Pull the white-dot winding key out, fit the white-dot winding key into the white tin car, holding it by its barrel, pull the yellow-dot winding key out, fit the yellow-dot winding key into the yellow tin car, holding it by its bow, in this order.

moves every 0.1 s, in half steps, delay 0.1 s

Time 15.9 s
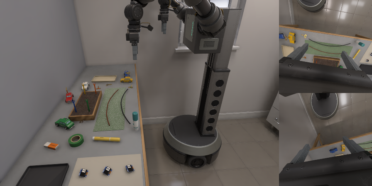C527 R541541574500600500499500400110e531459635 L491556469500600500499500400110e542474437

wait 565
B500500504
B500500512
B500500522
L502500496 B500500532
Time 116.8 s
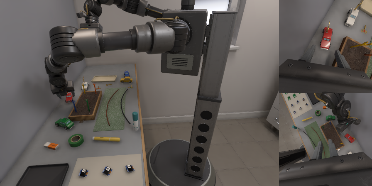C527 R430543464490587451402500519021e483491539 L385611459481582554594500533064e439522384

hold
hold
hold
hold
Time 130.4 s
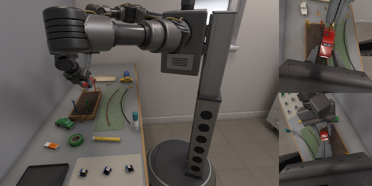C527 R427565449491587451402500518000e480504525 L426585439511582556598500481045e456508353

hold
hold
hold
hold
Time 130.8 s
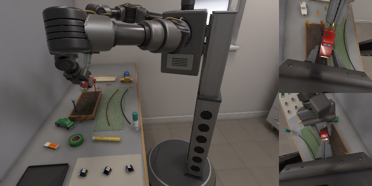C527 R427565449491587451402500518000e480504525 L426585439511582556598500481045e456508353

hold
hold
hold
hold
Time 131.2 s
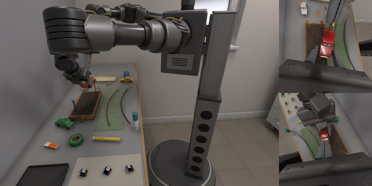C527 R427565449491587451402500518000e480504525 L426585439511582556598500481045e456508353

hold
hold
hold
hold
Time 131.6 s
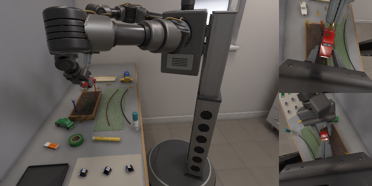C527 R427565449491587451402500518000e480504525 L426585439511582556598500481045e456508353

hold
R513510525 L473504517500492500500
R525520553500498500500 L443508534500482500500
R539532585 L411514557500470500500
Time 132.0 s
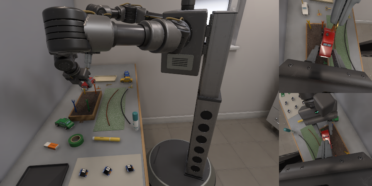C527 R428565451491587451402500518000e480505526 L424585440509582556599500484045e456508353

R545540601500496500500 L395518569499464502500
R551542608500494500500 L387520573499460502500
R553544607 L384520569501460503500e452512588
R554544605501494498500 L385522567501460503500e455516592
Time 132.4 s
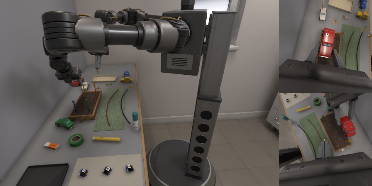C527 R436573470491587451401499515000e480511549 L404589453497582556600499506045e447510366

R553544607501494498500 L391532563501462503500
R553542609501494498500 L410558556502466501500
R553544609498494499500 L434588541500476500500
R552542606500494500500 L462610521499486502500
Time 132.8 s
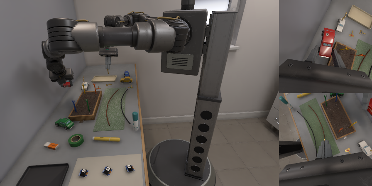C527 R446581489493587451401499512000e486517571 L386597464484582555596499529045e439515383

R554544605501494498500 L484614506
R552542604501494498500 L498598499
R552544604 L503574499
R552542606500496500500 L501548498
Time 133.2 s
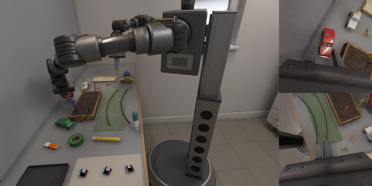C527 R456589509495587450400499509000e496523590 L382617466482582554595500532045e437529391

R553544607500494500500 L501530498
R551548603 L500514500
R549550596501494498500 L502506501500500500519
R540546579
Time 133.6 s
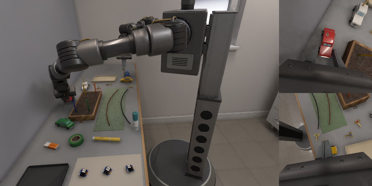C527 R466598529496586450400499506000e510528605 L382622466481582554595500533045e438533393

R529536559 L501500498
R515522531500498500500
L499500497
R502502501
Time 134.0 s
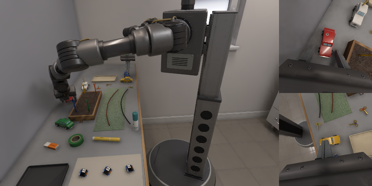C527 R471604539498586450400500504000e519531611 L383622466481582554595500533064e438534393

R500500500
hold
hold
hold
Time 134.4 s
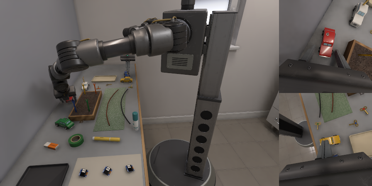C527 R471604539498587450400500504000e520531611 L382623466481582554595500533064e438534393

L501496498
L506480487
L509458474
L514440464
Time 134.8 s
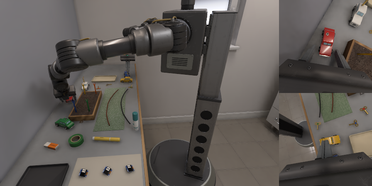C527 R471604539498587450400500504000e519531611 L383621465481582554595500533064e438533392

L515428461
L515412461
L513400462
L510408467
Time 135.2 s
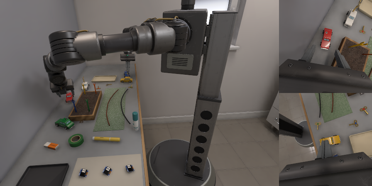C527 R471604539498587450400500504000e519531611 L385606457481582554594500533064e440524382

L509428474e515450465
L506462485
L502484495
hold
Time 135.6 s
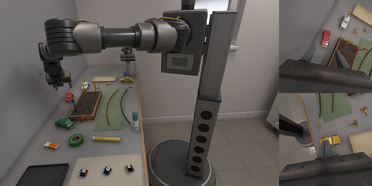C527 R471604539498587450400500504000e519531611 L387594453481582554595500533064e443515375

hold
hold
hold
hold
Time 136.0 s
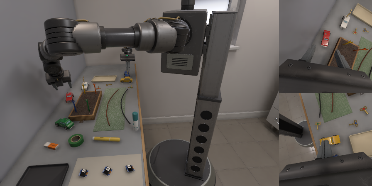C527 R471604539498587450400500504000e519531611 L387594453481582554595500533064e442515375

hold
hold
hold
hold
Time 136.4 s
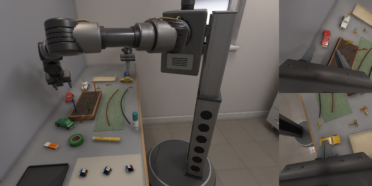C527 R471604539498587450400500504000e519531611 L387594453481582554595500533064e442515375

hold
hold
hold
hold
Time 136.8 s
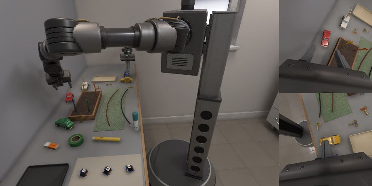C527 R471604539498587450400500504000e519531611 L387594453481582554595500533064e442515375

hold
hold
hold
hold
